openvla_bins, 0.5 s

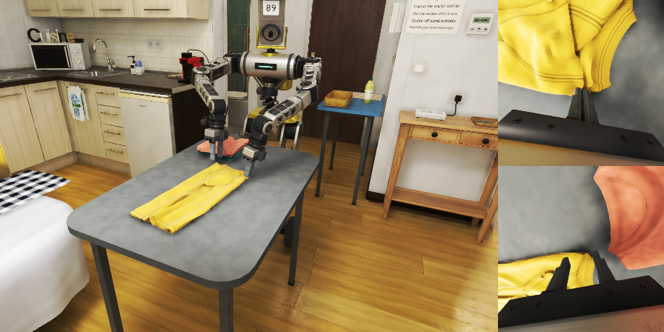R -140 -44 1303, -7 94 32, 48 -25 84, 42. L -5 29 1214, -27 87 42, 47 -26 84, 2. Base. Camera 545, 2 -91 -41

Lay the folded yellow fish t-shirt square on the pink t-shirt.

130 146 134 127 128 128 97 129 127 127 131 123 140 8 128 128 128
